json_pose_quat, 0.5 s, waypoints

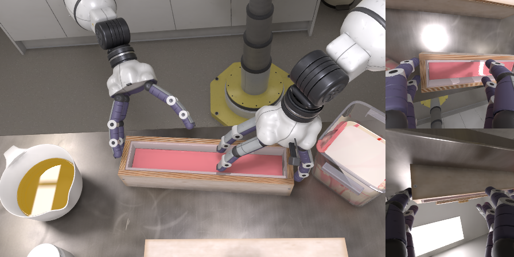R 903 58 111, 52 68 -51, -73 67 15, 202, tips 29 -115 235, 29 117 235, -29 117 235, -29 -116 235. L 833 387 130, 22 -19 -96, 44 -86 27, 194, tips 29 117 235, 29 -102 239, -29 -105 239, -29 117 235. Camera 1232 508 1032, -38 -33 -86, -51 85 -11
{"right": {"position": [0.903, 0.058, 0.111], "rotation": [0.422, -0.313, 0.811, 0.258], "gripper": 0.202, "thumb": [0.029, -0.115, 0.235], "index": [0.029, 0.117, 0.235], "middle": [-0.029, 0.117, 0.235], "ring": [-0.029, -0.116, 0.235]}, "left": {"position": [0.833, 0.387, 0.130], "rotation": [0.118, 0.960, 0.240, 0.083], "gripper": 0.194, "thumb": [0.029, 0.117, 0.235], "index": [0.029, -0.102, 0.239], "middle": [-0.029, -0.105, 0.239], "ring": [-0.029, 0.117, 0.235]}}

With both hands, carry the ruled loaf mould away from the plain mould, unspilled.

{"right": {"position": [0.897, 0.070, 0.112], "rotation": [0.418, -0.322, 0.802, 0.280], "gripper": 0.191, "thumb": [0.028, -0.093, 0.241], "index": [0.029, 0.116, 0.235], "middle": [-0.029, 0.116, 0.235], "ring": [-0.029, -0.117, 0.234]}, "left": {"position": [0.834, 0.383, 0.135], "rotation": [0.122, 0.958, 0.245, 0.083], "gripper": 0.201, "index": [0.029, -0.113, 0.236], "middle": [-0.029, -0.100, 0.239]}}
